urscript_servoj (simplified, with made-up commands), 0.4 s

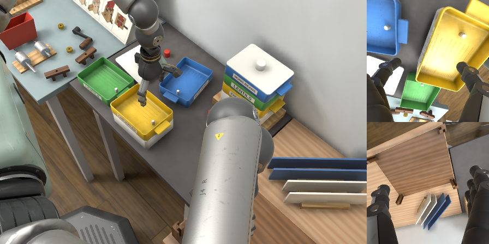R joints 142 50 -132 121 -75 27 63, 448 -291 303, 0 0 -100, 0 100 0, 126, tips 0 -75 145, 23 74 147, 0 74 147, -23 74 147. L joints 117 30 -133 114 -56 11 -158, 479 179 137, -1 0 -100, -83 -56 1, 94, tips 0 59 145, 23 -103 129, 0 -52 147, -23 -102 130. Torso joints 811. Base. Camera 217 -479 1028, 27 47 -84, 88 -47 2
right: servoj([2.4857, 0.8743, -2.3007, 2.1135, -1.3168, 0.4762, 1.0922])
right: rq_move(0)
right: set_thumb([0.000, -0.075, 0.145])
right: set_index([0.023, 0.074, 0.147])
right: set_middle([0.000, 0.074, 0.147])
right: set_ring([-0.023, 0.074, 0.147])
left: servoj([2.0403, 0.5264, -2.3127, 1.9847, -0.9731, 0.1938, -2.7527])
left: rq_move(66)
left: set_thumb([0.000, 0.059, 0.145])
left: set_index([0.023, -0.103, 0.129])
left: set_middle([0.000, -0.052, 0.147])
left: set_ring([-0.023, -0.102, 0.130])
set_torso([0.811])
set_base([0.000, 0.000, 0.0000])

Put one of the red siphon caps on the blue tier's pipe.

right: servoj([2.4860, 0.8734, -2.3004, 2.1132, -1.3172, 0.4769, 1.0925])
left: servoj([1.9870, 0.6343, -2.2699, 1.8589, -1.0662, 0.2037, -2.7076])
left: rq_move(119)
left: set_thumb([0.000, 0.047, 0.145])
left: set_middle([0.000, -0.035, 0.147])
set_base([0.000, 0.000, -0.0003])
